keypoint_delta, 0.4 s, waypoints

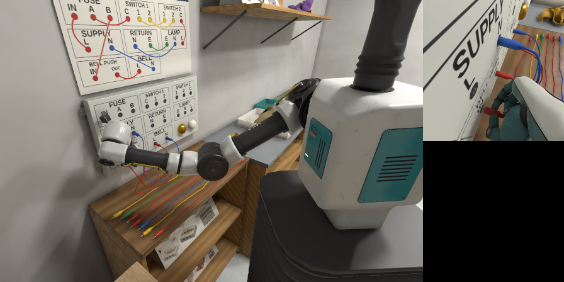R -349 469 695, -54 84 9, 56 27 78, 1, tips 15 35 106, 19 56 109, 6 46 63, -10 43 56, -22 41 51. Base. Camera 1404, 0 47 88, 100 0 0

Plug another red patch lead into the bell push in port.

R504500496495499494504503505t500495500i499504500m500500500r500500501l500500500 B500500500
